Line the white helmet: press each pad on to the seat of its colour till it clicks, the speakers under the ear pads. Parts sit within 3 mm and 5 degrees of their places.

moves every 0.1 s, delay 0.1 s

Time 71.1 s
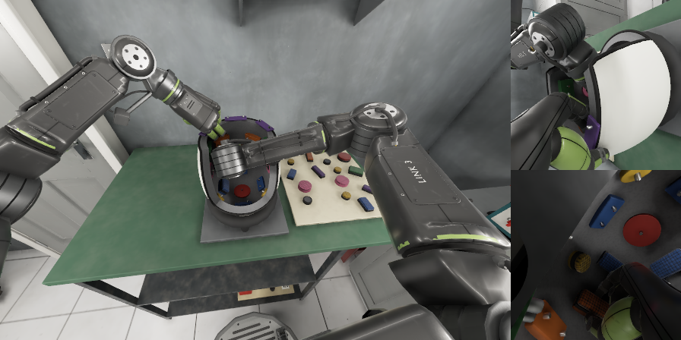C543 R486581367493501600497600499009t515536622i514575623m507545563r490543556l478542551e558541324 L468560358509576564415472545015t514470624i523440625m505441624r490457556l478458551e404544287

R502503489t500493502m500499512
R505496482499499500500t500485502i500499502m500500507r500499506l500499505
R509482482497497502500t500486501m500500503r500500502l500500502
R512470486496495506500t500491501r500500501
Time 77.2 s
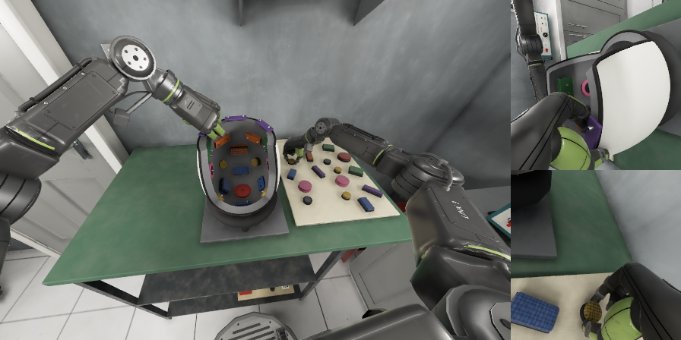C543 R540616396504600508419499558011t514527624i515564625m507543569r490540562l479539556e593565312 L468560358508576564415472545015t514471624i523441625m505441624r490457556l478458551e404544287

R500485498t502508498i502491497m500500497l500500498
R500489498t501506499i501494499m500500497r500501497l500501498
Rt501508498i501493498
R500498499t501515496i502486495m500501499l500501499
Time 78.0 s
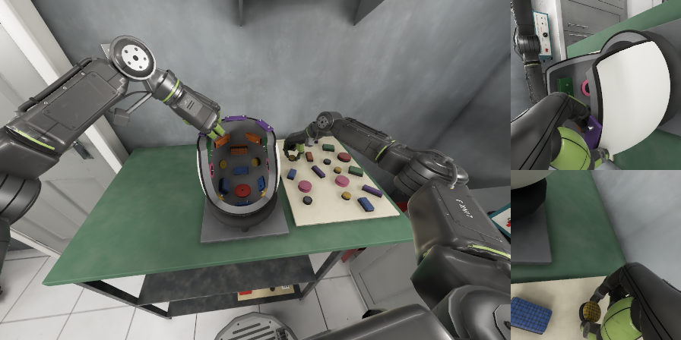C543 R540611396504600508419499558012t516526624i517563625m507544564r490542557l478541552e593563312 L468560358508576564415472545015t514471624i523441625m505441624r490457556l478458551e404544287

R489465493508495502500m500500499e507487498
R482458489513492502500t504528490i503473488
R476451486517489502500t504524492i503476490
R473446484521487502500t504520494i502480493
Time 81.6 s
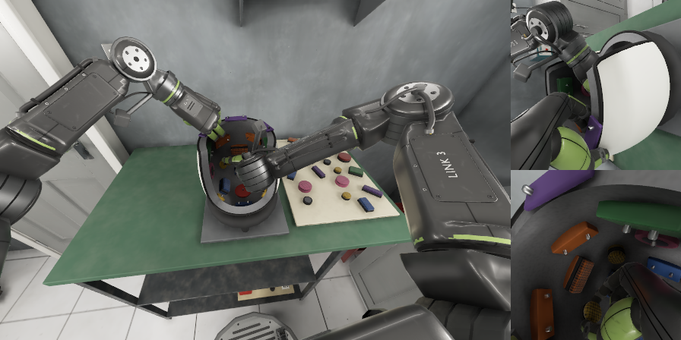C543 R479586356423533555563554556013t516526624i515564625m507545562r490543556l478542551e568530321 L468561358509576564415472545015t514471624i523441625m505441624r490457556l478458551e404544287

R497508503506494489500t501515496i502486495
R496505503504496494500t501518495i502483494
R498503501
R500500500t502521494i503481493 Li496526486
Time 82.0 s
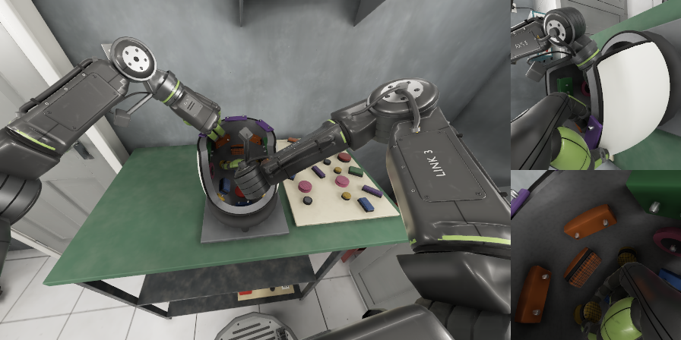C543 R478591358424541550564536567013t516526624i515563625m507545562r490543556l478542551e563530321 L468561358509576564415472545015t514471624i523441625m505441624r490457556l478458551e404544287

Rt502522494i503479493
hold
R501499499500500500500t502521494
Rt501518495i503481494
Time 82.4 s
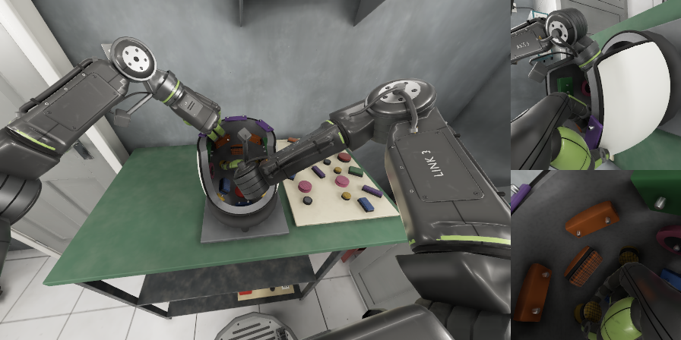C543 R477591358424541550564536567012t516527624i515564625m507545562r490543556l478542551e563530321 L468561358509576564415472545015t514471624i524441625m505441624r490457556l478458551e404544287

R500499500t501512497i502487496
R499500501500501500500t501509498i502490497
R498500502t500507499i501492498
R498500501t500506499i501493498m500500501
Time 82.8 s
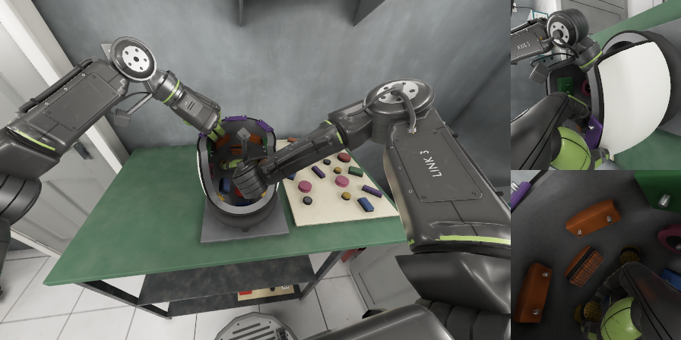C543 R477591359425542551565536567013t516526624i515564626m507545562r490543556l478542551e562530321 L468560358509576564415472545015t514471624i524441625m505441624r490457556l478458551e404544287

R498500501m500499502r500500501l501500501
R498500501i501494498
R498500501t501508498i501493498
R498500501t501510498i502490498
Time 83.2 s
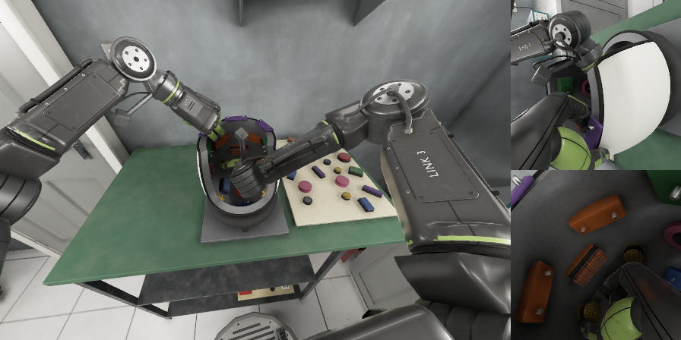C543 R476592360425542551565536567014t515526624i515564625m507544564r490543557l479542552e561531322 L468561358509576564415472545015t514471624i524441625m505441624r490457556l478458551e404544287

R498500500t501514496i502486496
Rt502519494i503482494m499501499r500500499l500500499
Rt501517495i502483494
Rt501515496i502484495
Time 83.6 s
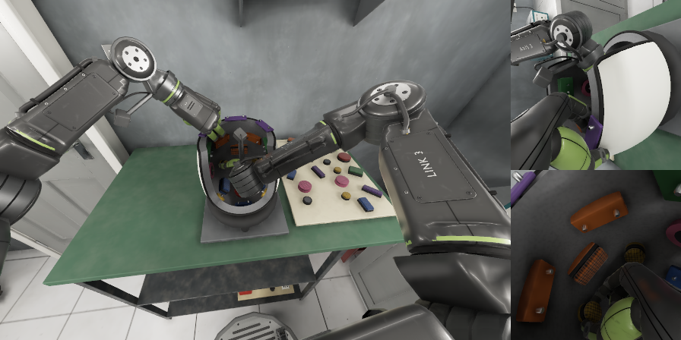C543 R475592360425542551565536567012t516527624i515564625m506545563r490543557l478542552e560531322 L468560358509576564415472545015t514471624i524441625m505441624r490457556l478458551e404544287

Rt501516496i503484495
Rt500508498i501492498
Rt500501500i500500501
Rt500498500i500502500
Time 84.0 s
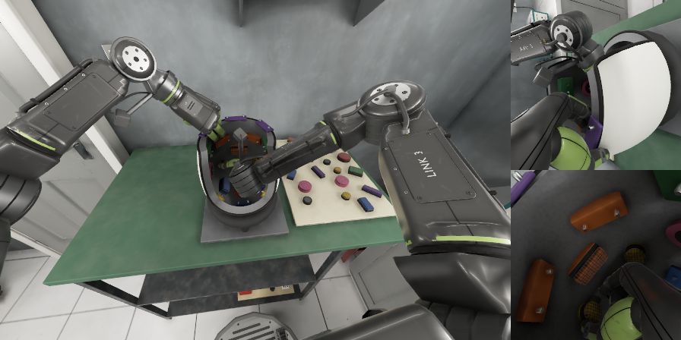C543 R475592360425542551565536567013t515526624i515564625m506545563r490543556l478542551e560531322 L468560358509576564415472545015t514471624i524441625m505441624r490457556l478458551e404544287

Rt500496500i500504500
Rt500493500i500508499m500500502r500499502l500499501
Ri500509499m500499506r500497503l501497503
Rt500498500i500509500m500499504r500498506l500498505
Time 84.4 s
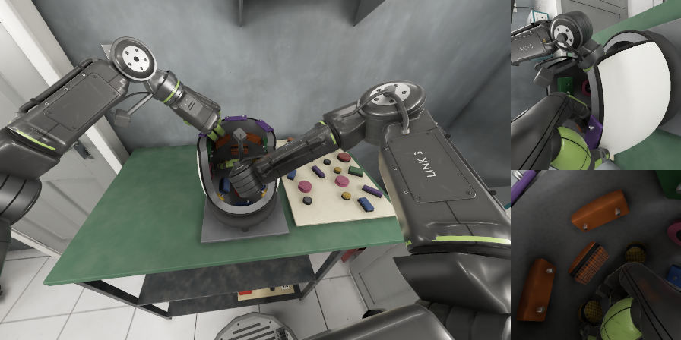C543 R475592360425542551565536567020t515521624i515568625m506545564r490542557l478541552e560531322 L468560358509576564415472545015t514471624i524441625m505441624r490457556l478458551e404544287

Ri500507500m500500506r500500504l500499503
R502498498i500506501m500500506r500500503l500500502
R506497496r500500502l501500502
R509495494t500506500i500496500m500499503r500500504l501500504
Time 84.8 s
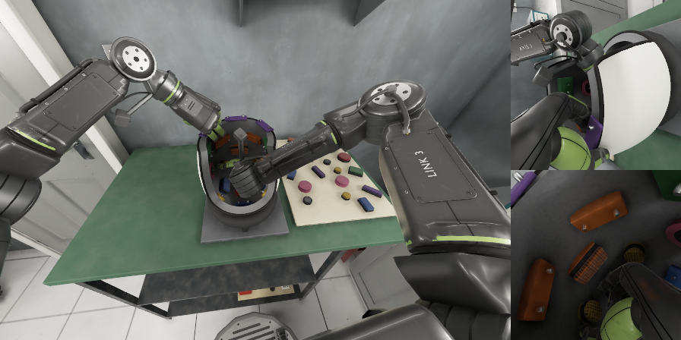C543 R475592360425542551565536567025t515520624i515577625m506544572r490541562l478539556e560531322 L468560358509576564415472545015t514471624i524441625m505441624r490457556l478458551e404544287

R509494491t501517497i501483497m500499499r500500501l501500501
R507495492t500499500i500497500m500500501r500500502l500500502
Rm500500501
hold
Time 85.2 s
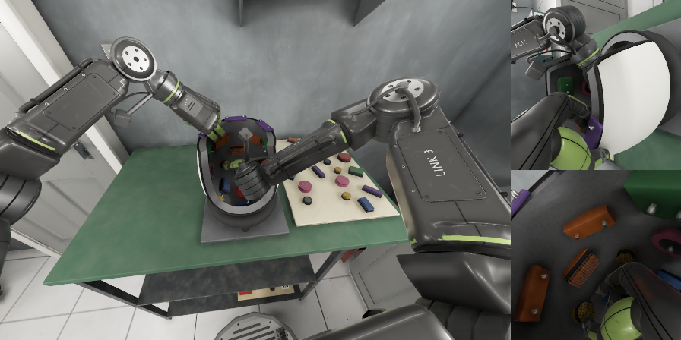C543 R479590357425542551565536567014t516527623i516569625m506543573r490540565l479539558e563529321 L468561358509576564415472545015t514471624i524441625m505441624r490457556l478458551e404544287

Rt500502500i500497500
Rt500505500
hold
Rt500504500i500496500
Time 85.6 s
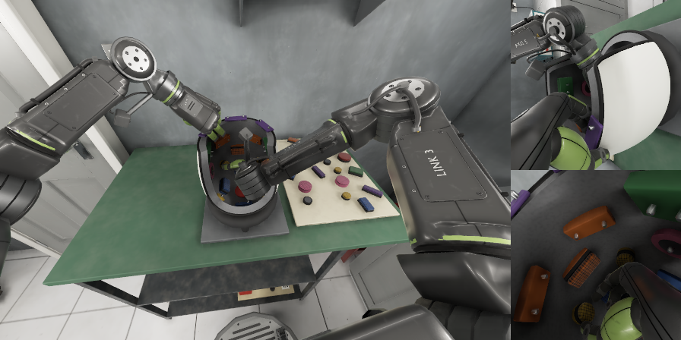C543 R479590357425542551565536567015t515526624i516569625m506543574r490540566l479539559e563529321 L468561358509576564415472545015t514471624i524441625m505441624r490457556l478458551e404544287

Rt500503500 Lt509447467i495527486m499522487
Rt499503500i499496500
Rt500503500i500496500
Rt500503500i500496500
Rt500503500i500496500
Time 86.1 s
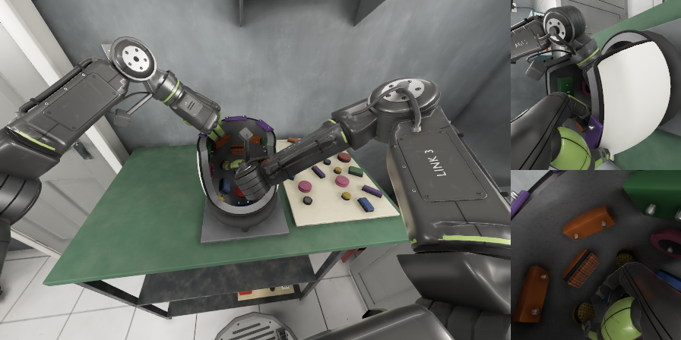C543 R479590357425542551565536567010t515529624i515565625m506543574r490540566l479539559e563529321 L468560358509576564415472545015t515471624i523441625m507441624r490457556l478458551e404544287

Rt500503500i500496500
Rt500503500i500496500
Rt500503500i501495500
Rt500503500i501495500
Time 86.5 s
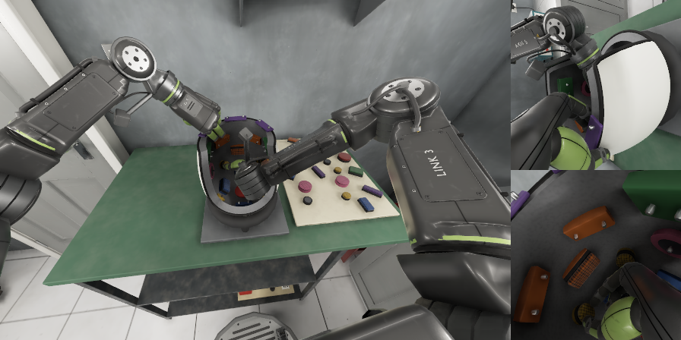C543 R479590357425542551565536567004t515533624i516560625m506543574r490540566l479539559e563529321 L468561358509576564415472545015t515471624i523441625m507441624r490457556l478458551e404544287

Rt500503500i500497500
Rt499500500i500499500
Rt500510497i501490496m500500499r500500499l500500499
Rt500502500i500499500m500500501r500500501l501500500
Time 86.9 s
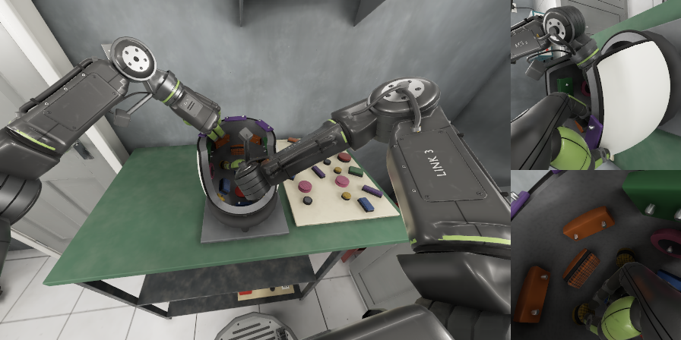C543 R479590357425542551565536567000t515536624i516556625m506543574r490540566l479539559e563529321 L468561358509576564415472545015t515471624i523441625m507441624r490457556l478458551e404544287

R499499500t501509497i501491497m500500499r500500499l500500499
R498500501t502510496i502490496m500500497r500500497l501500497
R498501501t500497501i500502501m500501500r500500501l500500501 L503501497
R497501501t500503499i500497499m500501500r499500500l500500501
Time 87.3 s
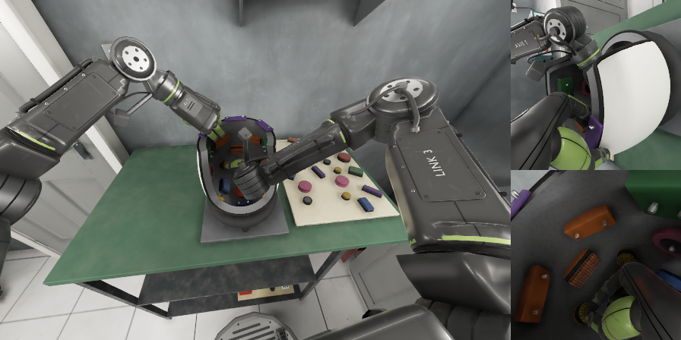C543 R478590358425541551565536567000t515541623i517551624m506543572r490540564l479539557e563530321 L468560358509576564415472545015t515471624i523441625m507441624r490457556l478458551e404544287

R496501502t501510497i501490496m500500498r500501498l500501499 L504502497
R494502503t502516494i503485493r500500497
R493502503t502514495i503486494m500500497r500500497
R492503504t502513495i502489495m500500497r500500497l501501498 L504504498
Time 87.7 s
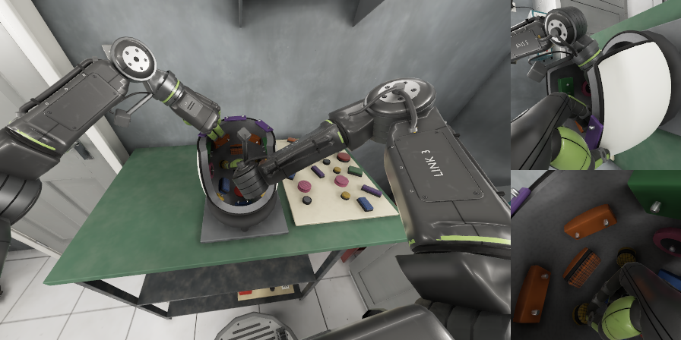C543 R477591358425541551565536567000t515541623i517550624m506544570r490541563l479540557e562530322 L467560359508576565415471544015t515471624i523441624m507441624r490457556l478458551e404544288

Rt501511496i501490495m500500497l501501498 Li496525486m497521488
Rt501509497i498492496m500500497r500500497l500501498 L503504498
Ri500493497m500500497r500501497l500500498
Rt502510497i501490496m500500497l500500498
R494503503
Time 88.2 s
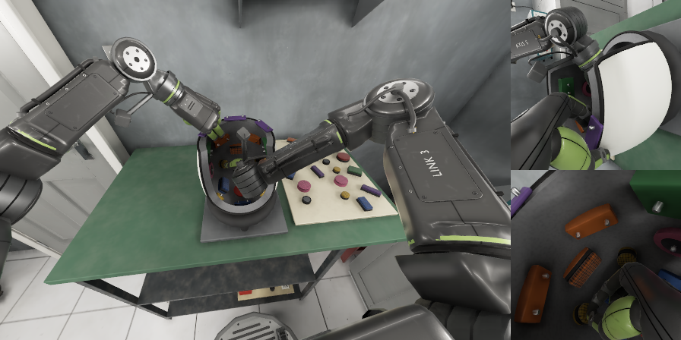C543 R477590359424541551565536567000t514542622i517551624m506544566r490541559l479541553e561530323 L467560359508576565415471544015t515471624i523442624m508442624r490457556l478458551e403544289

R498501500t502506498i501495498m500500501r500499501l500500501 L502504499
R502498497500500500500t501497500i499504500m500498504r500499505l500500503 L501503499t506456478i497519491m497516491
R505494493498502503500t501491501i499510501m500499507r500499504l500499503 Lt501484496i499507498m499506498
R508491490494504507500t501491502m500500504l501497504 Lt500502500i500499500m501500500
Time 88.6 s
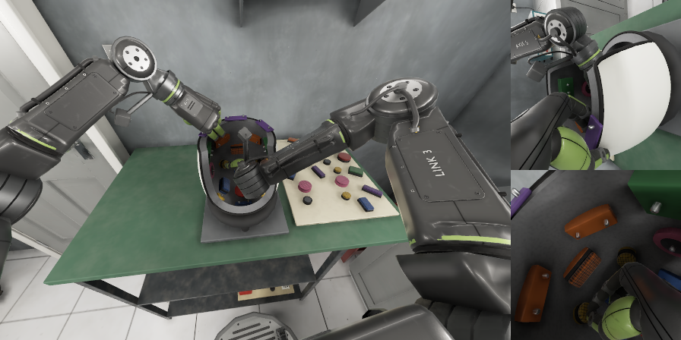C543 R478590358424541551565537566000t514540623i517553624m506543568r490540561l478541555e563530321 L468560358509576564415472545015t514471624i523441624m504441624r490457556l478458551e404544288

R508489487490506512500m500500503r500500502l501499504 Lt501504500i501498500m504498500
R506488485486509517500i499503501m500500502r500500502l501499503 Lt501504500i500496500m502495500
R504487484482511521500m500500502r500500502 Lt501513499i500483500m501482500r500502504l500501504
R504486484480512522500m500500502r500500502l500500501 Li500486501m499485501r500501504l500501503
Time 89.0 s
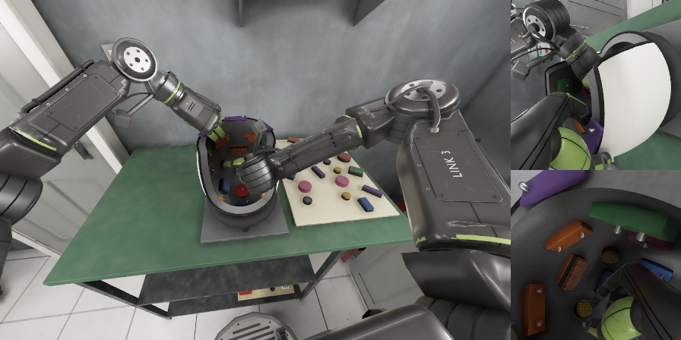C543 R481585352422534553561561550005t515532625i516561625m506543572r490540564l479539559e569530320 L468561358509576564416472545025t515477625i523437625m508437624r490457556l478458551e404544287

R505485485480512522500m500501502r500500502e521502494 Lt500508500r500502507l501502506
R505484484479513522500 Lt500499500i501497500r500501504l501501503
R506482484479513522500 Lr500500503l500500503
R507482484478513522500 L500498499t500491500i500505500m499505500r500501504l500500503
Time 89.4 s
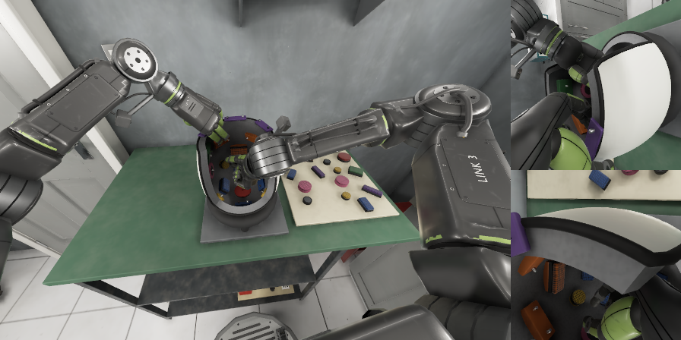C543 R483578346423525559541590516006t515532625i515562626m506544574r490540566l479539560e579531317 L468561358509576564416472546046t515485624i524425625m507424625r490459563l479460556e404544287

R509481486478513521500 L500495496t500494500i500504500
R510480487478514520500 L499491492t500495500i500504500l501501502
R512479487478514520500 L498486488t500496500i500505500m500505500
R513478487478514519500 L498482485
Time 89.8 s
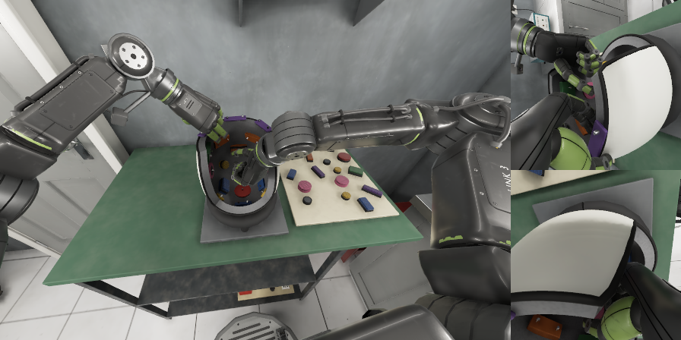C543 R487570340429522567509597478006t515532625i515562626m506544575r490540566l479539560e589533313 L468559356509576564416472545035t515479624i524429625m506429625r490460566l479461559e403544287

R515478488478514519500 L498478484t500501500i500504500m500504500
R517478489478515519500 L498475485i500505500m500505500
R518479491477515518500 L497476489e499484496
R519479492477515517500e524504480 L494478492i500505500m500505500e499486496
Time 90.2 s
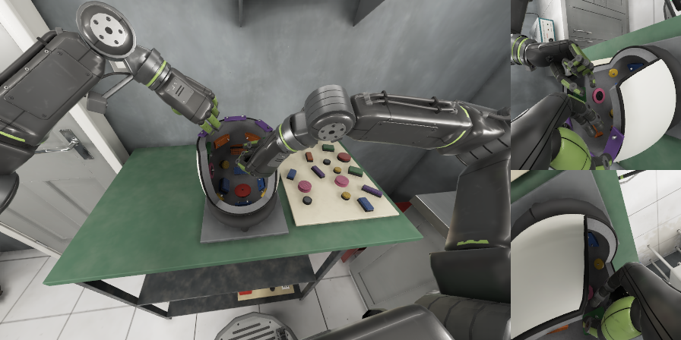C543 R495561336438527574473581448006t515532625i515562626m506544575r490540566l479539560e601536306 L467549350509576564416472546029t515479624i524435625m506435625r490460566l479461560e401540285

R521480493477516517500 L488482489i500505500m500505500
R522481493477516517500 L483486484i500505500m500505500
R523486494477517515500 L477492479i500505500m500505500
R525489496476518514500 L473498475t500494499i500502499m500502499
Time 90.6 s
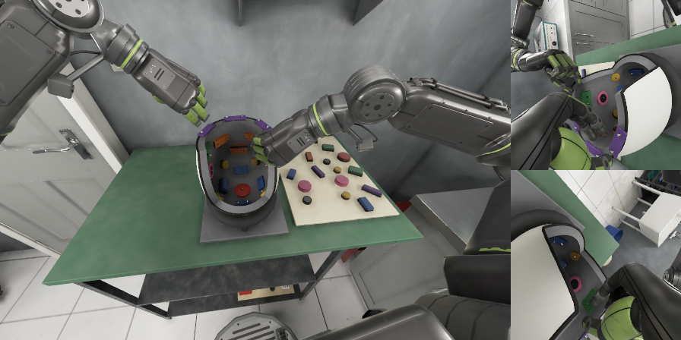C543 R505553333448539576441548435006t515532625i515562626m506544575r490540566l479539560e611538296 L461542345509576564416472545024t515479624i524441625m506441625r490460566l479461560e398535282

R526494498476518512500 L472505474t502475494i498510496m500509495r500499498l500499498
R527500501476519510500 L474508476t500494500i500502500m500502500r500499500l500499500
R530507505476521508500 L478510480t499498501l500500501e480508480
R532512508476522506500 L482510484t499504503r500500501
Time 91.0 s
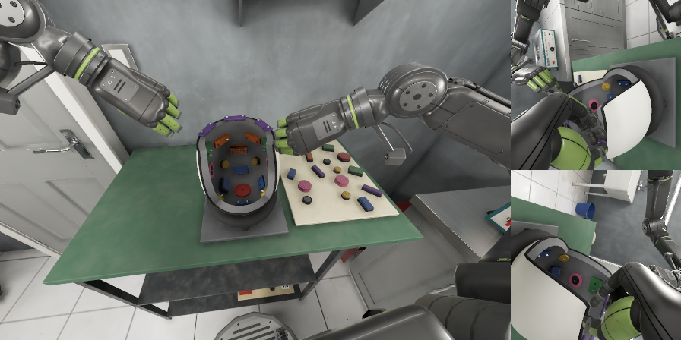C543 R518553333461558571418512445006t515532625i515562626m506544575r490540566l479539560e619543287 L450544335509576564416472545004t516466622i523446624m506446623r490459565l479460559e388539274

R534516510477523504500 L490505490t500498501
R535519512478524503500 Lt500495500
R536523513479525502500 Lt500494500
R538525515480526501500 Lt502481493i498509497m500508496r500500498l500500498
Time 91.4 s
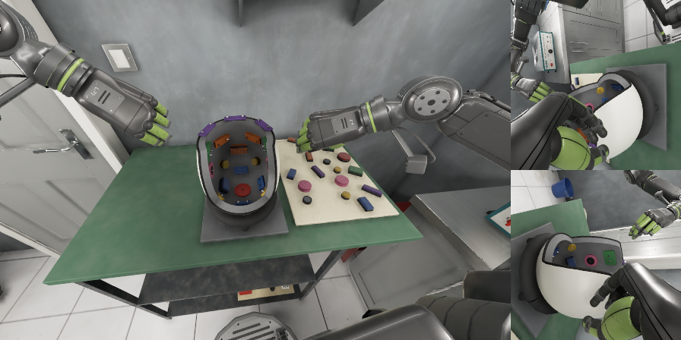C543 R534561338479579557403491477006t515532625i515562626m506544575r490540566l479539560e624547278 L446547332509576564416472545006t515466624i524444625m506445625r490460566l479461560e383541269

R538526515481527500500 Lt500497500i500499500m500499500r500501500l500500499
R538527515482527500500 Lt501489496i499505498m500505498r500500499l500500499
R538527515484528499500 Lt499507502i501497501m500496502r500500501l500500501
R538527514486528499500 Lt499504502
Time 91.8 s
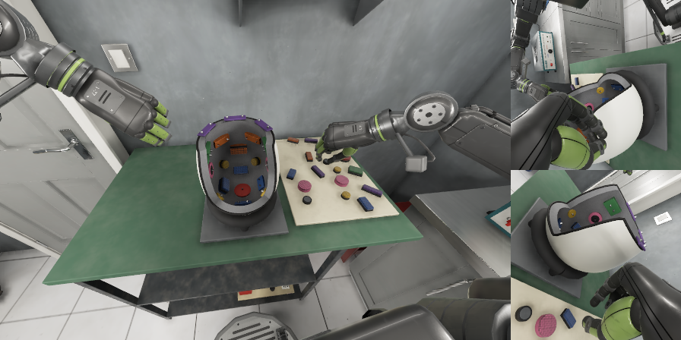C543 R552574344497593537403489521006t515532625i515562626m506544575r490540566l479539560e627550271 L446547332509576564416472545000t516457622i523447624m506448624r490460565l478461559e383541269

R535524513488525499500
R531521511490521499500
R525516508493518499500
R519513506496514498500
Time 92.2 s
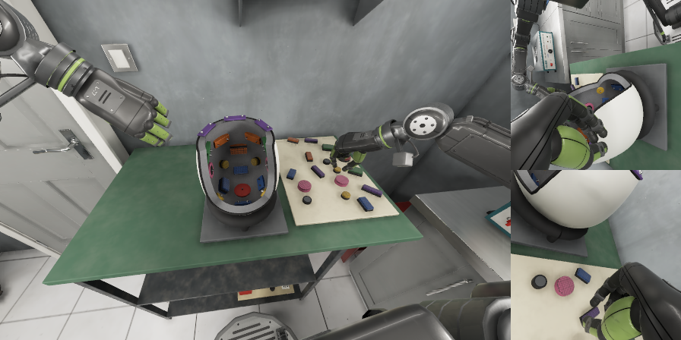C543 R568585350508598518417496556006t515532625i515562626m506544575r490540566l479539560e627551269 L446547332509576564416472545002t515462625i524445625m506444625r490460566l478461560e383541269

R513508504498509499500
R508504502498506499500
R503501500
R500499499500501500500
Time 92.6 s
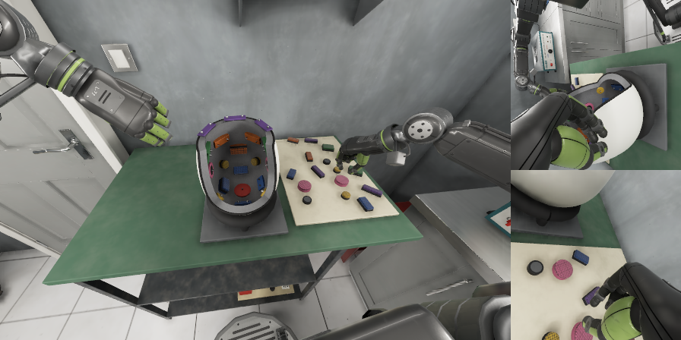C543 R573589351511599513425500566006t515532625i515562626m506544575r490540566l479539560e628551268 L446547332509576564416472545002t515462625i524445625m506444625r490460566l478461560e383541269

hold
hold
B500499501
B498493510
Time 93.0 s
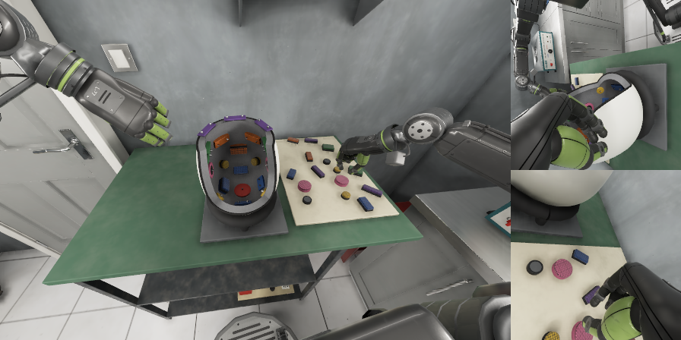C543 R573589351511599513426500567006t515532625i515562626m506544575r490540566l479539560e628551268 L446547332509576564416472545002t515462625i524445625m506444625r490460566l478461560e383541269

R499499499 B495482526
L502499498 B492469544
B490460556
B489456561
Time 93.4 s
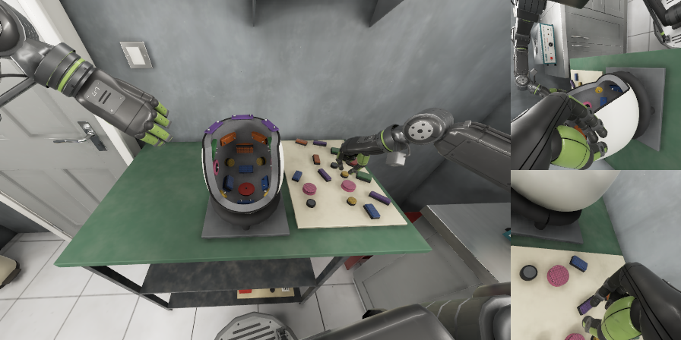C543 R574589351511599513425500567006t515532625i515562626m506544575r490540566l479539560e629551265 L447547331509576564415472545002t515462625i524445625m506444625r490460566l478461560e384541272

B490457559
B491463551
B493472540
B497486522
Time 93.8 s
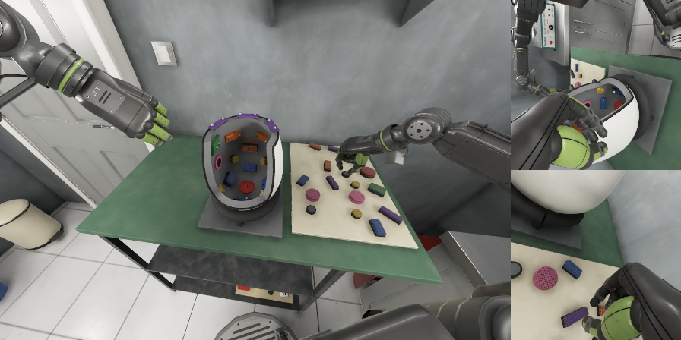C543 R573589352510599513426499567006t515532625i515562626m506544575r490540566l479539560e625551267 L446546332508576564416471545002t515462625i524445625m506444625r490460566l478461560e380541271

hold
hold
hold
hold
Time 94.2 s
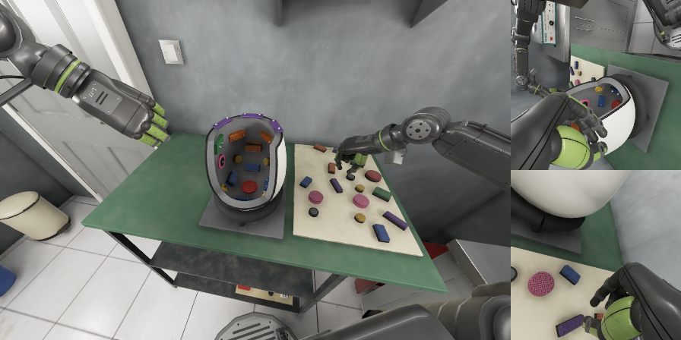C543 R572589351511599513425500566006t515532625i515562626m506544575r490540566l479539560e628551268 L445547331509576564415472545002t515462625i524445625m506444625r490460566l478461560e383542268

hold
hold
hold
hold
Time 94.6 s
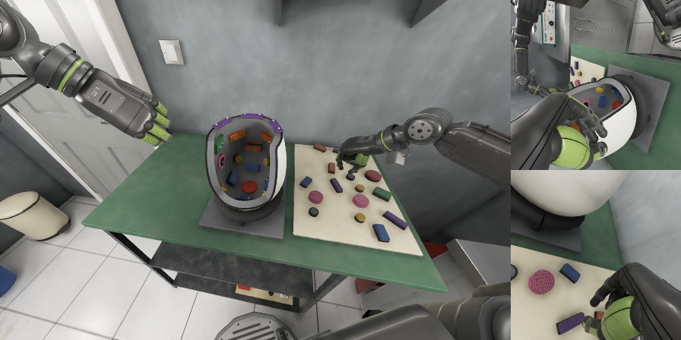C543 R573589351511599513426500567006t515532625i515562626m506544575r490540566l479539560e627551268 L446547331509576564416471546002t515462625i524445625m506444625r490460566l478461560e382541269

hold
hold
R501501506500505501500t500490500i500510500
R502503514499511503500
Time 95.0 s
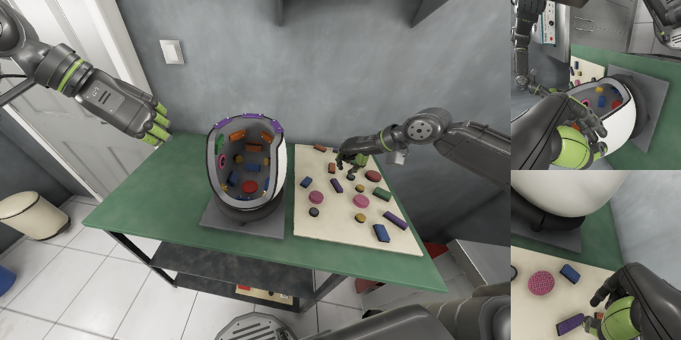C543 R573589352511599513426500567006t515531625i515562626m506544575r490540566l479539560e628551268 L446547331509576564416472545002t515462625i524445625m506444625r490460566l478461560e383541269

R502505523498516504500
R502507531498521505500
R503509539499526507500 L499499499
R504511544499529509500 L500499500t500506500i500494500m500494500
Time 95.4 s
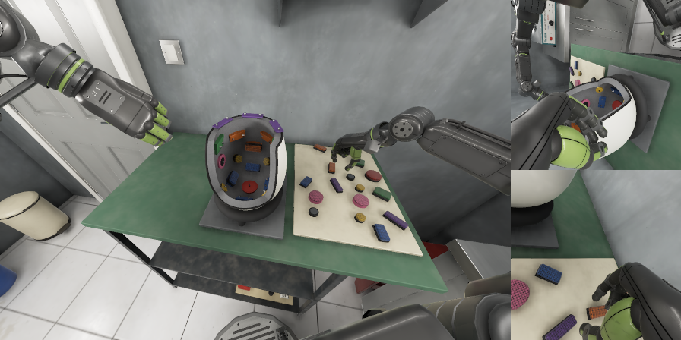C543 R574592364506600507447497585020t515522625i515571626m506544575r490540566l479539560e625551275 L446547332509576564416472545002t515462625i524445625m506444625r490460566l478461560e383541269

R505511547500531511500 L505499504499502500500t500518500i500482500m500483500
R506510547502532511500 L511500511499505500500t500523500i500477500m500477500
R506510548504532511500 L519501520498507500500
R505510549505531512500e480502530 L524502527498508500500m500491500
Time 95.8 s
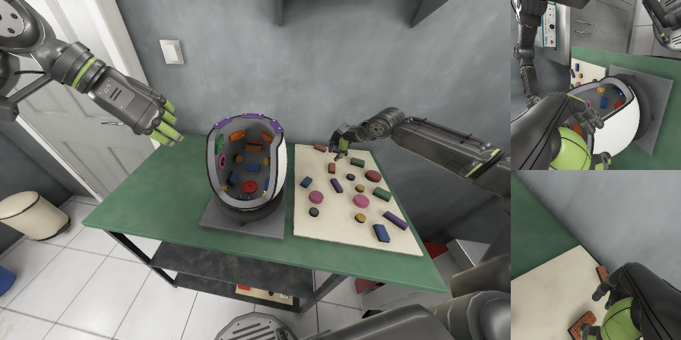C543 R576597385492599508493492599021t515522625i515571626m506544575r490540566l479539560e619552287 L450547335512577562418472550039t515480625i524426625m506426625r490460566l478461560e386541272

R506510548506531513500 L528502532498509500500
R506509546507530513500 L529501534498509500500
R505509542508527513500 L528501531499507499500
R505507539509525512500 L525501528501505499500
